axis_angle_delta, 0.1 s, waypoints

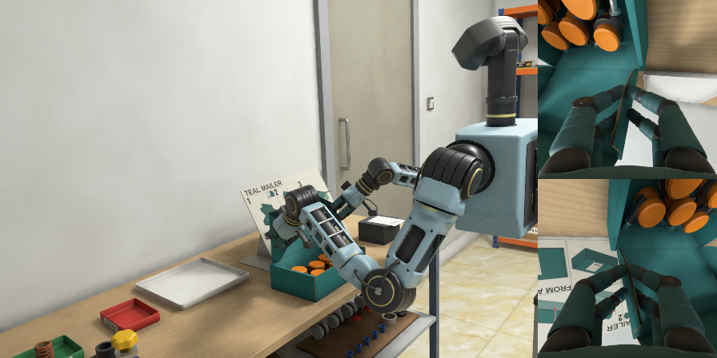R 572 -31 161, 65 33 -69, -27 94 19, 0, tips 19 -6 130, 19 7 131, -19 7 132, -19 -6 129. L 568 226 162, 66 -30 -69, 23 95 -20, 0, tips 19 5 130, 19 -8 131, -19 -8 132, -19 5 130. Base. Camera -299 1152 607, 68 -70 -20, -73 -68 -7

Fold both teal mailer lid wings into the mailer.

right position: -0.5 0.5 -0.3; rotation: 0.44 -0.41 -0.80 6.4; gripper: 0.1; thumb: 0.0 1.2 -0.5; index: 0.0 -2.1 -1.2; middle: 0.0 -2.4 -1.4; ring: 0.0 1.9 -1.1
left position: -0.4 -0.6 -0.3; rotation: -0.37 -0.48 0.80 6.5; thumb: 0.0 -1.3 -0.6; index: 0.0 2.2 -1.3; middle: 0.0 2.4 -1.4; ring: 0.0 -2.1 -1.3
base: 0.0 0.0 0.0
